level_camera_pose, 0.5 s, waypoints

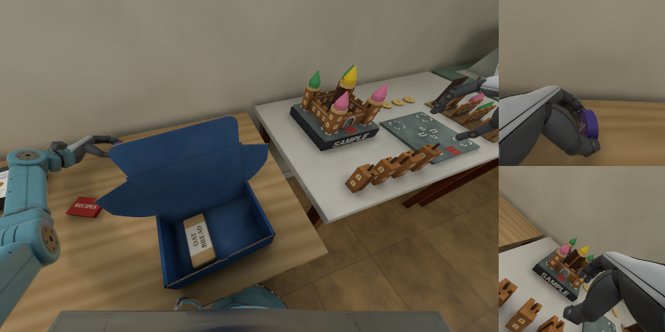R 456 238 317, -8 96 25, -29 -26 92, 60, tips 15 9 124, 21 84 125, 4 84 125. L -498 468 454, 70 62 36, 45 0 -89, 53, tips 15 -11 124, 21 -79 126, 4 -79 125. Base. Head 0 52. Camera 1301, 0 78 62, 100 0 0
R614560329492596525471474592060t500500500i500500500m500500500 L375617364570562536545500411053t500500500i500500500m500500500 B500500500 E500500

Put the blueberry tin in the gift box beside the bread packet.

Rt500501500 L383605358570562536545500411038t500490499i500506500m500504500
